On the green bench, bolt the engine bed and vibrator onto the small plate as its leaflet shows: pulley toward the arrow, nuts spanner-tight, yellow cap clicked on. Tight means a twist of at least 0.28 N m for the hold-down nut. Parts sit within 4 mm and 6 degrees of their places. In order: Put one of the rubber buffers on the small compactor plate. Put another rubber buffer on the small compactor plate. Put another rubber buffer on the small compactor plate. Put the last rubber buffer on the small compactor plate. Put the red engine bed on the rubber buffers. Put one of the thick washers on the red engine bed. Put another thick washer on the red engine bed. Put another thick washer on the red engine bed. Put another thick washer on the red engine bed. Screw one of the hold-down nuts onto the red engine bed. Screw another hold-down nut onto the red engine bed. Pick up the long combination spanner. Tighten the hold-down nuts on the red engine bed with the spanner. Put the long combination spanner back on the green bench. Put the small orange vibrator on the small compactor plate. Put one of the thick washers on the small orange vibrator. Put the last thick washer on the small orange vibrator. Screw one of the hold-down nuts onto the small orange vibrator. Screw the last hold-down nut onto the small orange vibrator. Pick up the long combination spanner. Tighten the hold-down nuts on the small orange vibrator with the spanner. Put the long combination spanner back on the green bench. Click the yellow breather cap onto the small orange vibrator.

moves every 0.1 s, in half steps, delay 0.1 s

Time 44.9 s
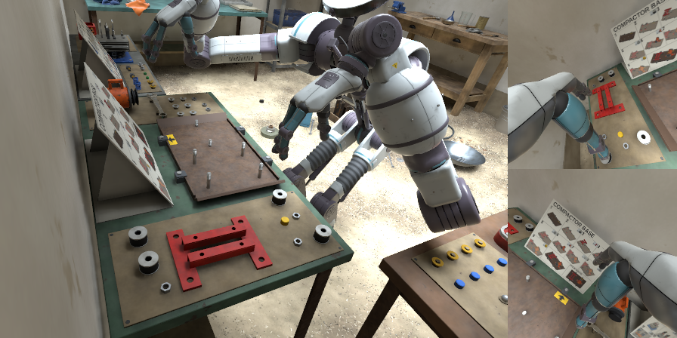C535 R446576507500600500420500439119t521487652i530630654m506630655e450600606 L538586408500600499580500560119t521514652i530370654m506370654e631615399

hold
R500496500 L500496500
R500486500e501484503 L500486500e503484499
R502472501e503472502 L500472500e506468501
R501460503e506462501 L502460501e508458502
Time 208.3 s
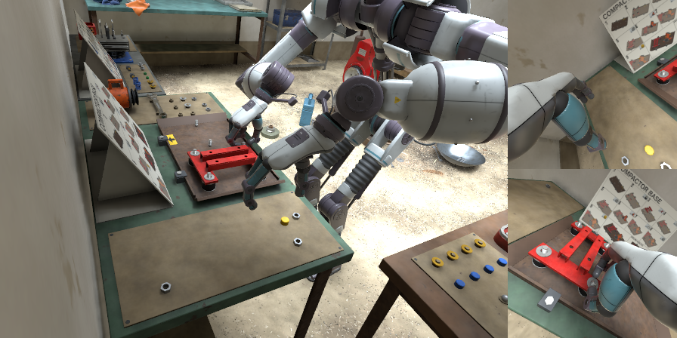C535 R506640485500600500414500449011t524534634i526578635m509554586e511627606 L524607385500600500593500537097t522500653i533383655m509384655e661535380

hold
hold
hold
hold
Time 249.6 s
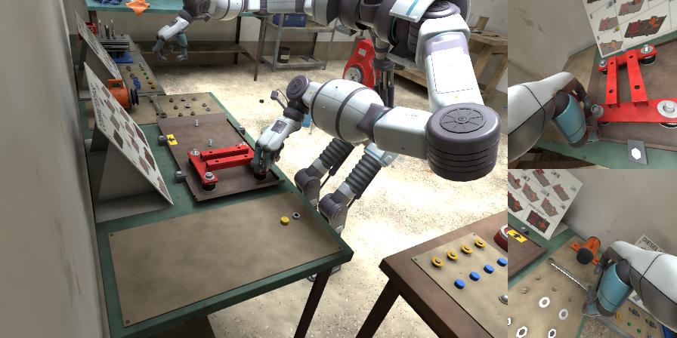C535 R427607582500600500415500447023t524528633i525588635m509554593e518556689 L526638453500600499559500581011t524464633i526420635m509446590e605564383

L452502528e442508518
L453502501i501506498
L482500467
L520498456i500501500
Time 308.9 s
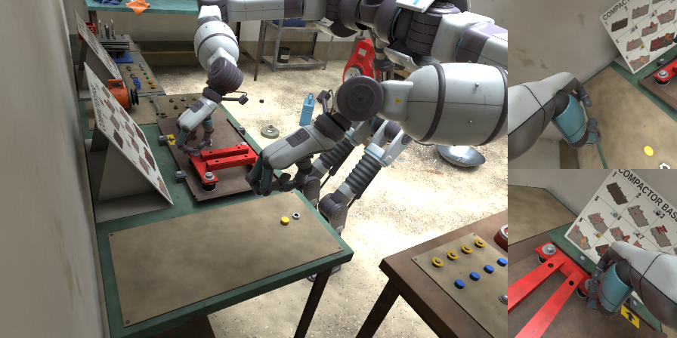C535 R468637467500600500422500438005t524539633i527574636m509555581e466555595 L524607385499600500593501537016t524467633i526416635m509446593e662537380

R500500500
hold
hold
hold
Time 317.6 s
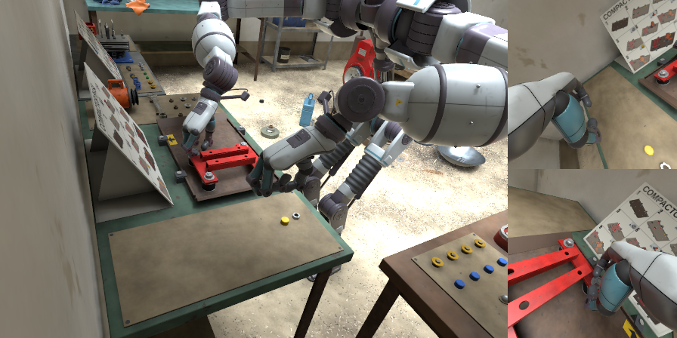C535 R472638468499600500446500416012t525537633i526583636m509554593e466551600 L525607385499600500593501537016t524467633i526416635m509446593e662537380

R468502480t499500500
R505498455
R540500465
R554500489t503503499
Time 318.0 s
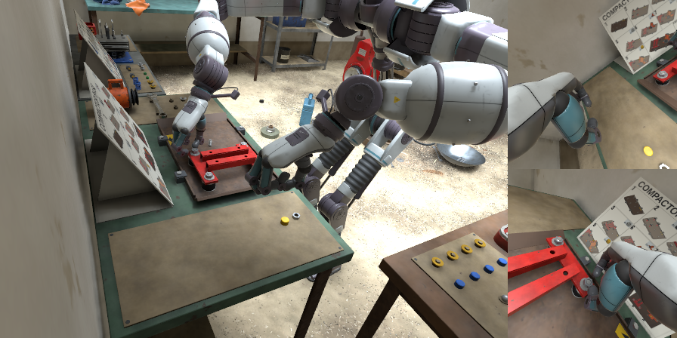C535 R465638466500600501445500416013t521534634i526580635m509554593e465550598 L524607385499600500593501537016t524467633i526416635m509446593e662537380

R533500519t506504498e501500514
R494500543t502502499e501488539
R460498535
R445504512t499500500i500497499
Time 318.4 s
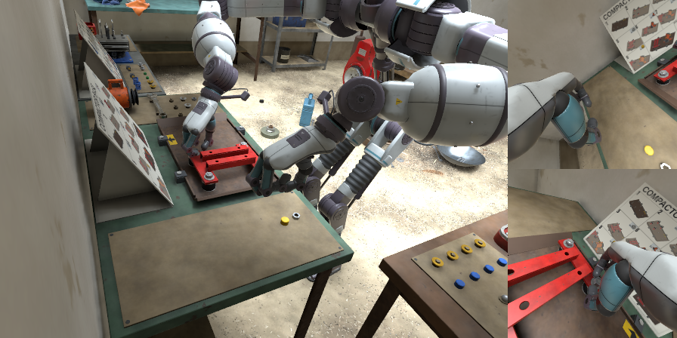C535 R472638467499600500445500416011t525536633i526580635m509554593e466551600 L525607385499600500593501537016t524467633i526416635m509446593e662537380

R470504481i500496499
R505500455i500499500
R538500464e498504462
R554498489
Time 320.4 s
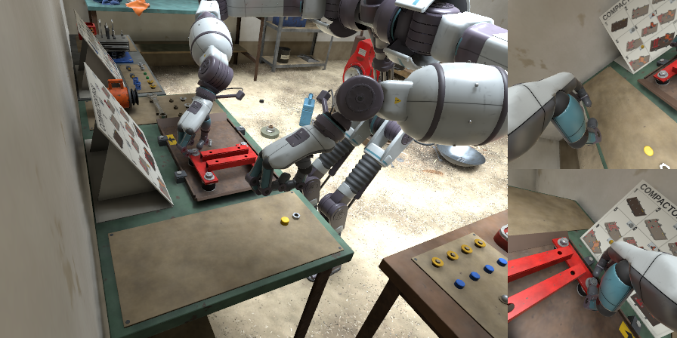C535 R468638467499600500445500416011t525536633i526581635m509554593e465550599 L524607385499600500593501537016t524467633i526416635m509446593e662537380

R518500489
R530500483
R517500507
R488500537e502490538
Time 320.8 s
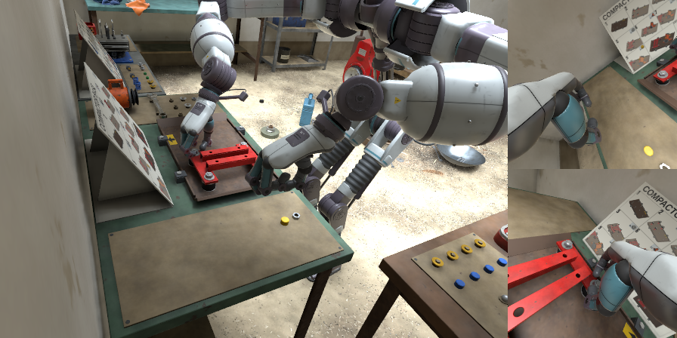C535 R471638465500600500445500416011t525536633i526581635m509554593e465551597 L524607385499600500593501537016t524467633i526416635m509446593e662537380

R462500536
R446502513
R471504479t499500500i500495499
R503500454i500498500e496500454
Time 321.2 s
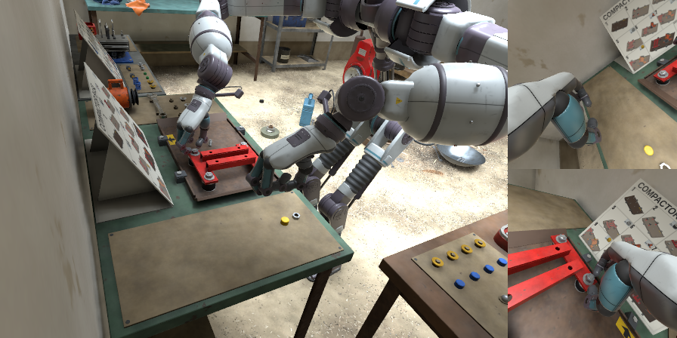C535 R466638470499600501445500416011t525536633i526582635m509554593e466550602 L525607385499600500593501537016t524467633i526416635m509446593e662537380

R538500464
R554498489i500501500
R533500519t506504498
R494502543500500500500
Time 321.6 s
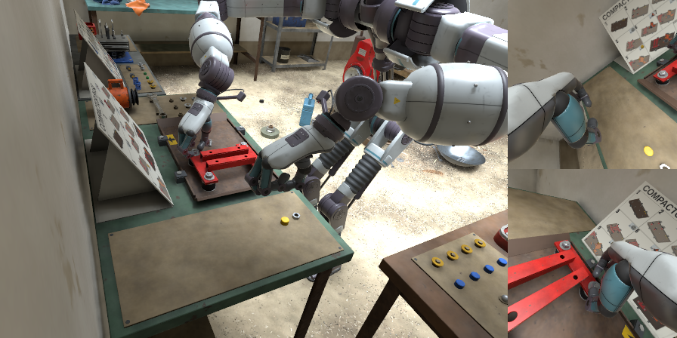C535 R471638464500600500445500416011t523535633i526580635m509554593e465551597 L524607385499600500593501537016t524467633i526416635m509446593e662537380

R460500535t501500500e501486535
R445502512e499482511
R469502478i500495499
R505500455t499500500i500498500
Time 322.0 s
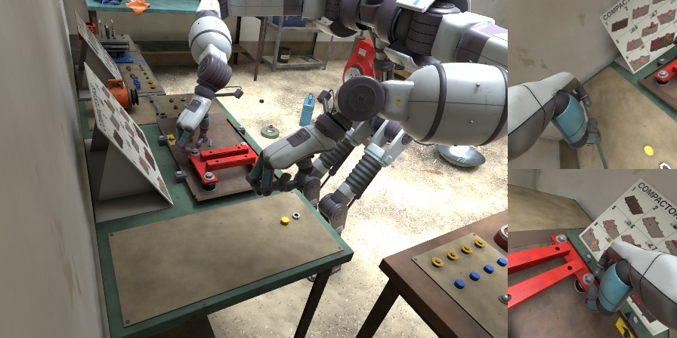C535 R465638470499600500445500416011t525536633i526581635m509554593e466549602 L525607385499600500593501537016t524467633i526416635m509446593e662537380

R538498464
R554498489t503503499
R533500519t505504498i500501500e501502514
R494502543e501490539
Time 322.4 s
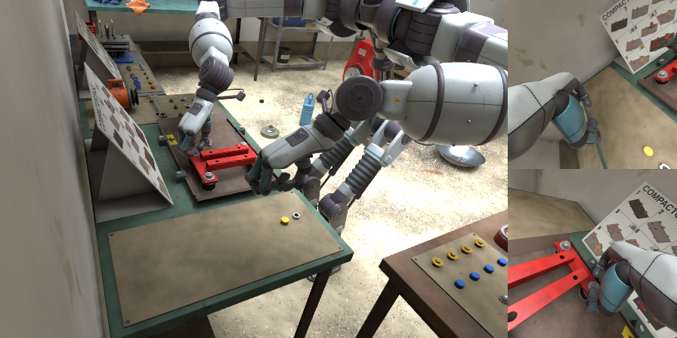C535 R469638464500600500446500416012t522534634i526580635m509554593e465551597 L524607385499600500593501537016t524467633i526416635m509446593e662537380

R462500536t500501500
R445502512t499500500i500497499
R469502478i500495499
R506500453t500499500i500498500
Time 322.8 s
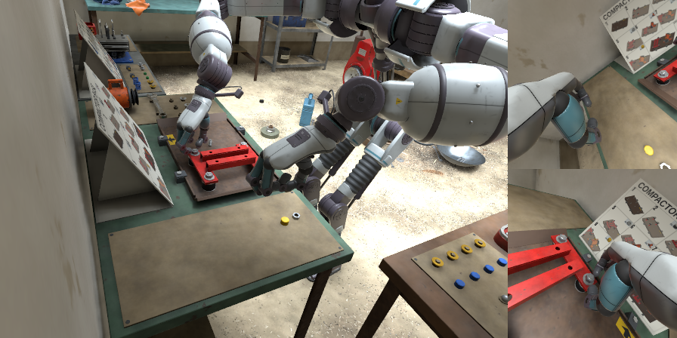C535 R465638470499600500445500416010t524537633i526581635m509554593e466549602 L525607385499600500593501537016t524467633i526416635m509446593e662537380

R540500465e499504465
R554500487i500501500e500504484
R526500503t506503499
R487502518t502502500
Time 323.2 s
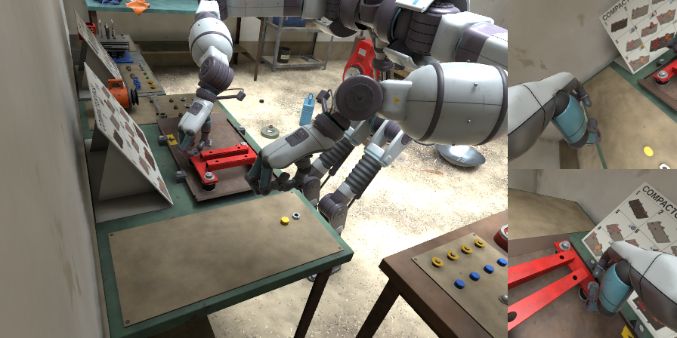C535 R471638464500600500446500416011t523535633i526580635m509554593e465550596 L524607385499600500593501537016t524467633i526416635m509446593e662537380

R477500517t500501500
R487502511t499500500
hold
hold
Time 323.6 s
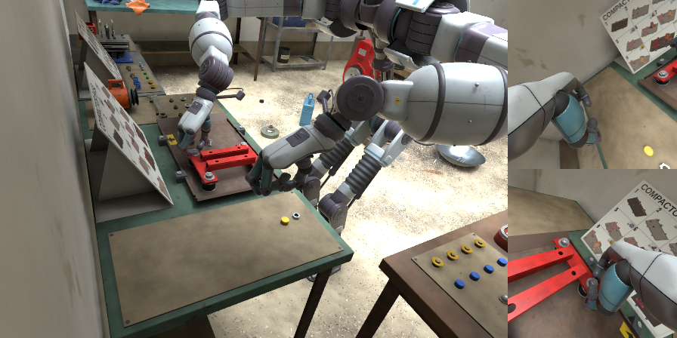C535 R468639467500600500445500416010t525537633i526580635m509554593e465550599 L524607385499600500593501537016t524467633i526416635m509446593e662537380

hold
hold
R516500488
R530500483
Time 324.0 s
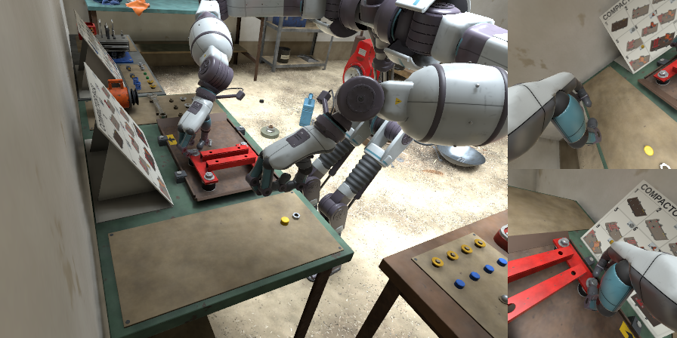C535 R468638467500600500445500416010t524536633i526580635m509554593e465550599 L525607385499600500593501537016t524467633i526416635m509446593e662537380

R517500507e500496504
R488498537
R460498535
R446502513i500496499
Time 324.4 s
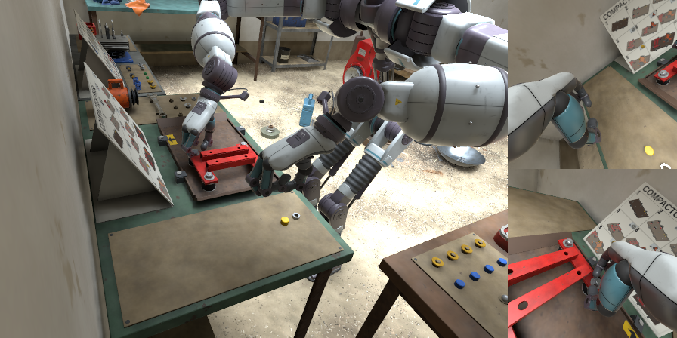C535 R471638468499600500446500416012t524536633i526584636m509554593e466550600 L525607385499600500593501537016t524467633i526416635m509446593e662537380

R470504481i500495499
R506502453i500499500e497500452
R538500464
R552498490
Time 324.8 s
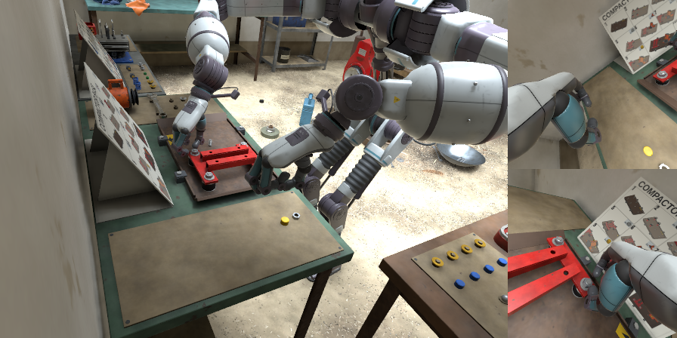C535 R465639466500600501445501416013t522533634i526580635m509554593e465550598 L524607386499600500593501537016t524467633i526416635m509446593e662537380

R532500520t505504498
R494502543t502502499
R461500533e500484532
R449502513t499500500
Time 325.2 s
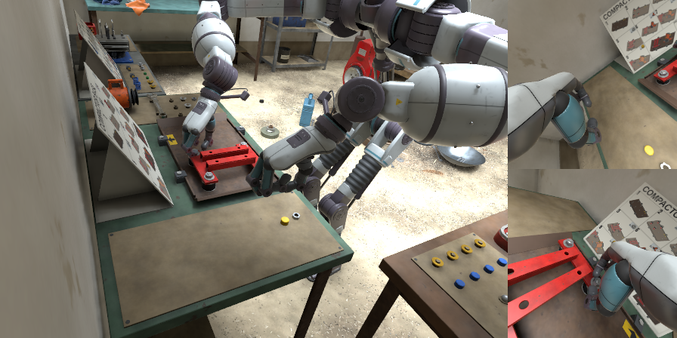C535 R471638468499600500446500416012t525536633i526584637m509554593e466551601 L525607385499600500593501537016t524467633i526416635m509446593e662537380

R475502495i500495498
R513500482i500499499
R523498483
R514498492
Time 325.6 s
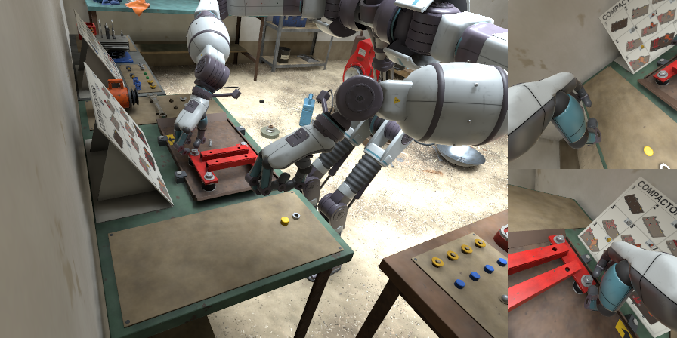C535 R466638468500600500445500416010t524536633i526580635m509554593e465550600 L524607385499600500593501537016t524467633i526416635m509446593e662537380

R504500497
hold
hold
hold
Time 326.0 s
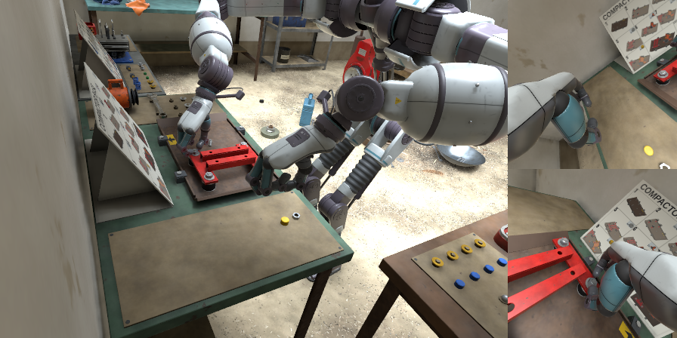C535 R468638467500600500445500416010t524536633i526580635m509554593e465550599 L524607385499600500593501537016t524467633i526416635m509446593e662537380

R501492498
R500482500
R500480500
R500486500
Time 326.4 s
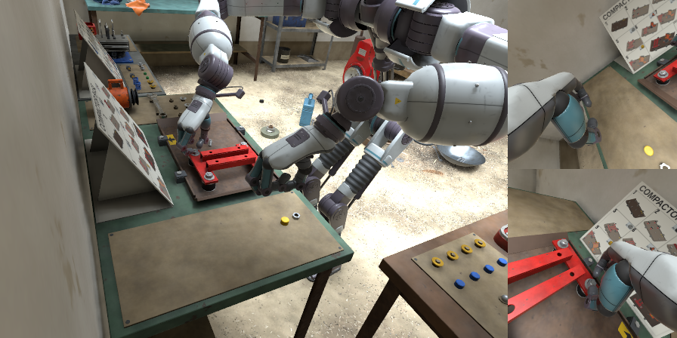C535 R468636467500600500445500416010t524536633i526580635m509554593e465549599 L524607385499600500593501537016t524467633i526416635m509446593e662537380

hold
R500498500
hold
hold
Rt500499502i500502503m500500501
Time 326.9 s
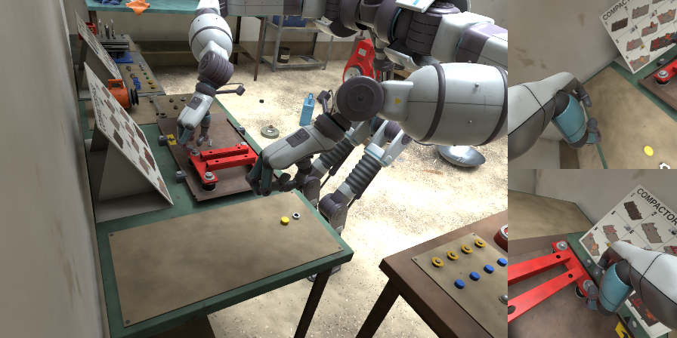C535 R468635467500600500445500416010t524536633i526580635m509554593e465548600 L524607385499600500593501537016t524467633i526416635m509446593e662537380

Rt501491511i499512513m499501514
Rt501475519i502530520m498512538
Rt501463518i503541515m499547556
Rt498463509i507534505m501572545
Rt498475501i507518499m502563522
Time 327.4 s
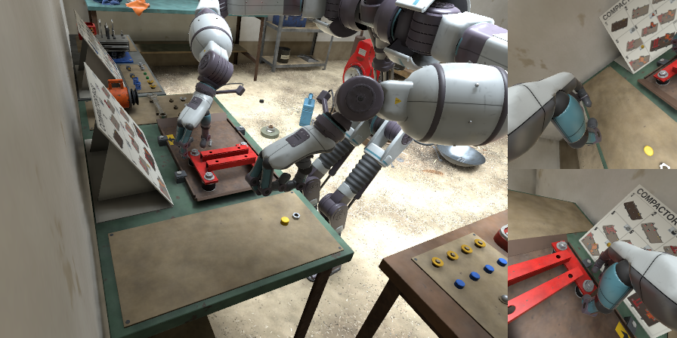C535 R468635467500600500445500416040t525520649i526603653m507559620e465548600 L524607385499600500593501537016t524467633i526416635m509446593e662537380

Rt497488498i505507499m502531502
Rt498494498m501511499
hold
R497492505t500503501i500497501m500496501
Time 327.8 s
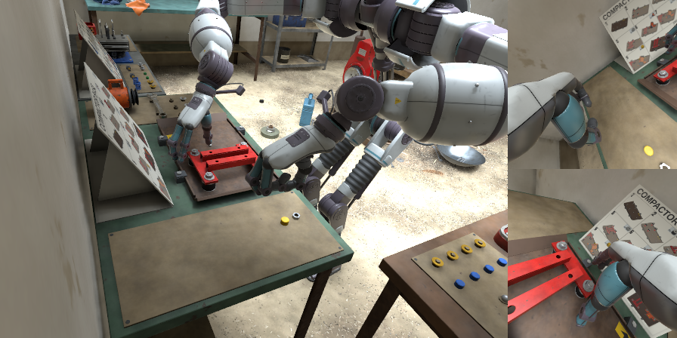C535 R468635467500600500445500416119t522488652i534629654m509627654e465548600 L524607385499600500593501537016t524467633i526416635m509446593e662537380

R492478514t500507501i500494500m500491500e499480513
R481474533500504500500t500510501i500491500m500488500e500476532
R468482557500510500500t500511501i500490500m500489500e504482558
R458494579501512498500t500510500i500491500m500489500e510492577
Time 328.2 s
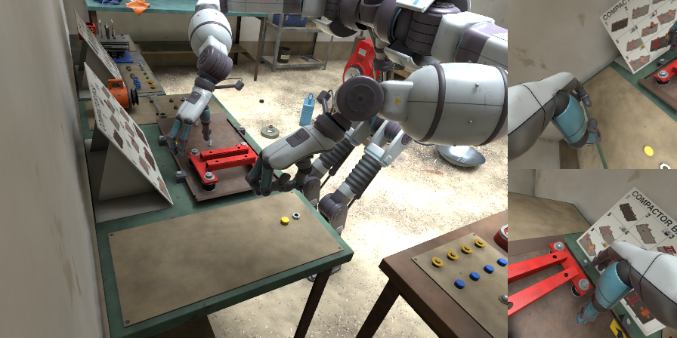C535 R466631470499600500444500417107t522494653i533621655m509621654e465545603 L524607385499600500593501537016t524467633i526416635m509446593e662537380

R450498589500512500500t500511500i500490500m500489500e514492586
R448504592500514500500t500510500i500489500m500489500e517496583
R450504593500514500500t500510500i500489500m500489500e521496581
R448502592500514500500t500510500i500489500m500489500e524492580
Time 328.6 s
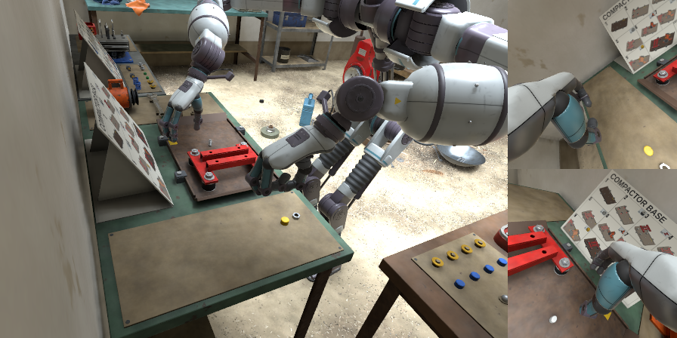C535 R456631489500600500437500423080t522507653i533609655m509607655e468544621 L524607385499600500593501537016t524467633i526416635m509446593e662537380

R448506592500514500500t500509500i500489500m500489500e526492577
R448504592501514498500t500509500i500489500m500489500e528494573
R450504593503516499500t500509500i500489500m500489500e529494571
R450504593502516501500t500509500i500489500m500495500e531494568
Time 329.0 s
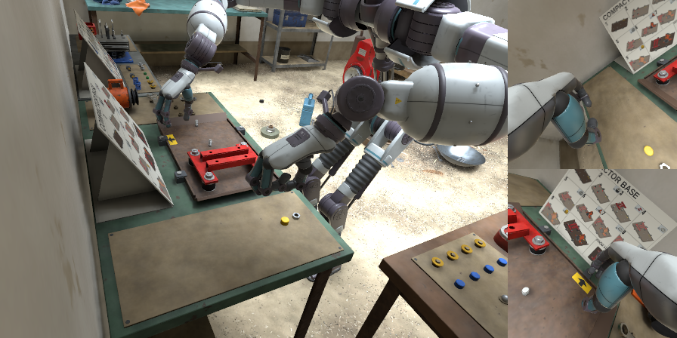C535 R445631509500600500429500430055t522518654i533595655m509593655e474542638 L524607385499600500593501537016t524467633i526416635m509446593e662537380

R450504593500514500500t500510500i500494500m500495500e533494567
R448504592500514500500t500501499e534492563
R448506592500514500500t501512497i500493498m500491498e533494555
R448504592500514500500t500501500i500499500m500499500e534494554
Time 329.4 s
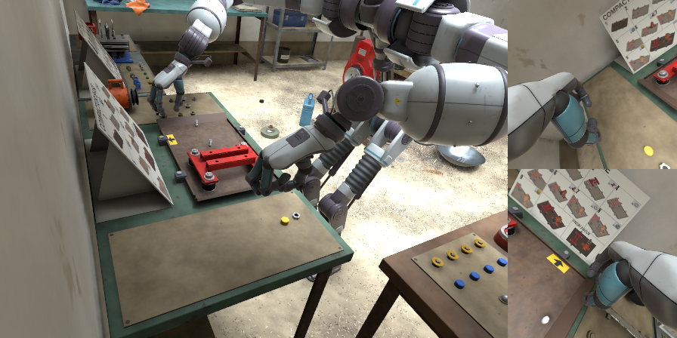C535 R434632529500600500421500438037t522528653i533585655m509585655e481541653 L525607385499600500593501537016t524467633i526416635m509446593e662537380

R450504593502514501500t500503500e535496552
R451504592502514501500t500503500i500499500m500499500e531496543
R451504587500514500500t500501500i500501500m500501500
R456508578500512500500
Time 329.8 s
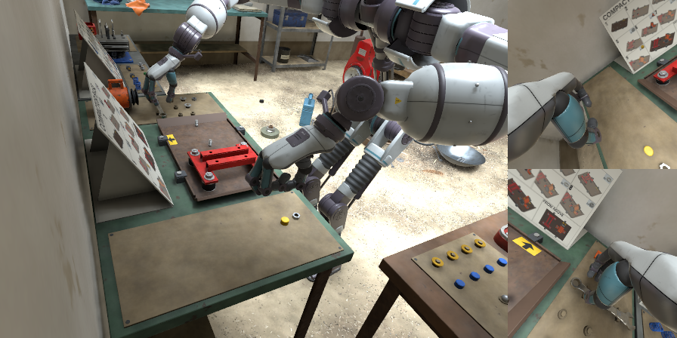C535 R423633549500600500415500447031t522532653i533583655m509583654e489540664 L524607385499600500593501537016t524467633i526416635m509446593e662537380

R464510564500510500500t499498501
R475514544502508501500
R486518524
R494516510
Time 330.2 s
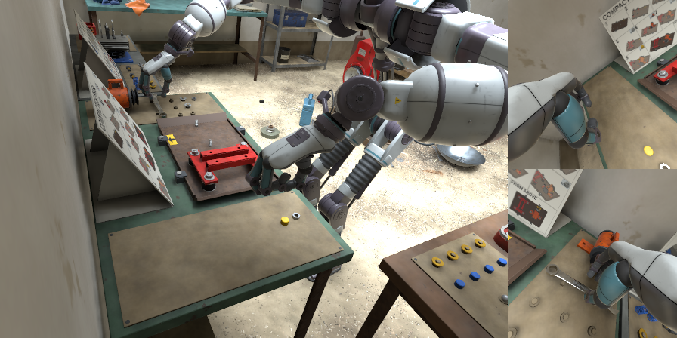C535 R415635563500600500412500453032t521532653i533584654m509584654e494540669 L524607385499600500593501537016t524467633i526416635m509446593e662537380

hold
hold
hold
R501514498
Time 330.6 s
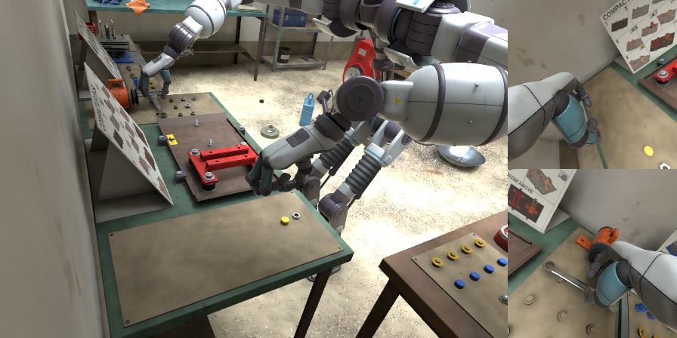C535 R415637564500600501411500454032t521532653i533584655m509584654e494541669 L524607385499600500593501537016t524467633i526416635m509446593e662537380

R499528497498502499500
R498534499e491506488
R498528499
R500520500
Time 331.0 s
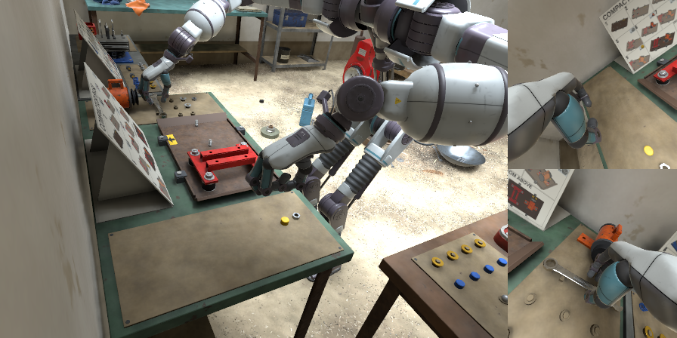C535 R415642564500600500411500455032t521532653i533584655m509584654e493542668 L524607385499600500593501537016t524467633i526416635m509446593e662537380

R500512500
R500504500
hold
hold
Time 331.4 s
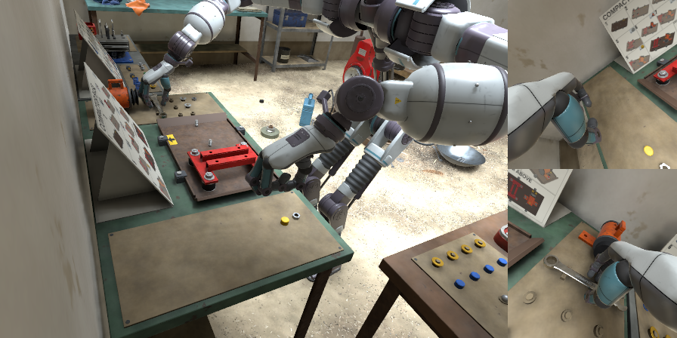C535 R414645564500600500411500454032t521532653i533584655m509584654e492543667 L524607385499600500593501537016t524467633i526416635m509446593e662537380

Rt500503500i500499500m500499500
Rt500506500i500495500m500495500
Rt500506500
Rt500505500i500495500m500495500
Rt500505500i500495500m500495500
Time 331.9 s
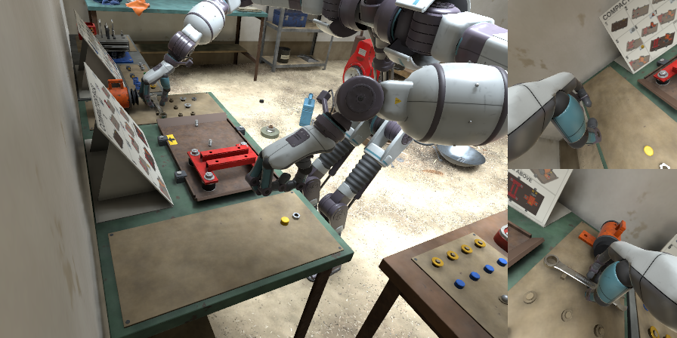C535 R415645564500600500411500455022t521537653i533580655m509580654e492543667 L524607385499600500593501537016t524467633i526416635m509446593e662537380

Rt500500499i500495500m500495500
Rt500499500i500495500m500495500
Rt500506498i500498499m500498499
Rt501516496i499496498m500496498
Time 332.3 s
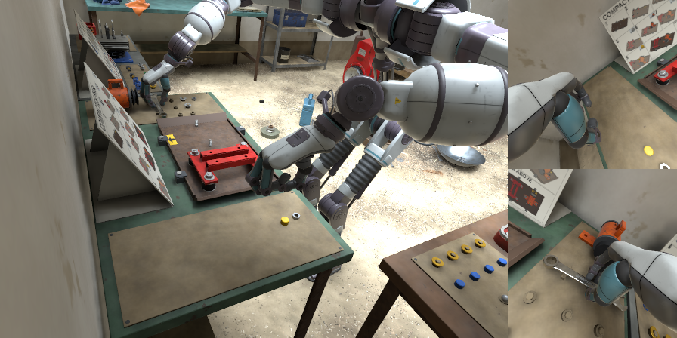C535 R414645564500600500411500455018t521537653i534575655m509575655e492543667 L524607385499600500593501537016t524467633i526416635m509446593e662537380

Rt502525492i499493497m499493496
Rt503524492i498490496m499491495
Rm499490495
hold
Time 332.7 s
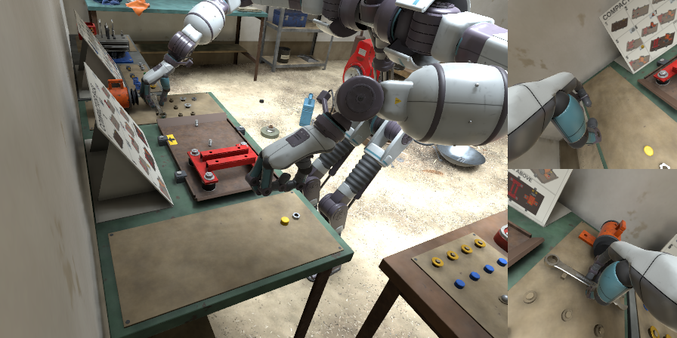C535 R415645564500600500411500455014t522541653i533576654m509576654e492543667 L524607385499600500593501537016t524467633i526416635m509446593e662537380

Rt502522493i499489497
hold
R500498500
R500494500
R500490500
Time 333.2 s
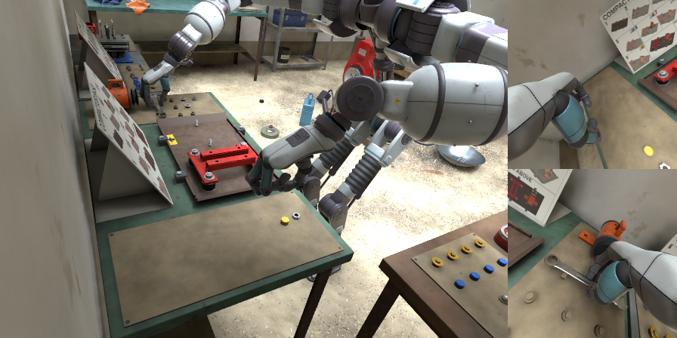C535 R415645564500600500411500455014t521541653i534576654m509576654e492543667 L524607385499600500593501537016t524467633i526416635m509446593e662537380

R500484500
R500480500
R500466500
R501452498
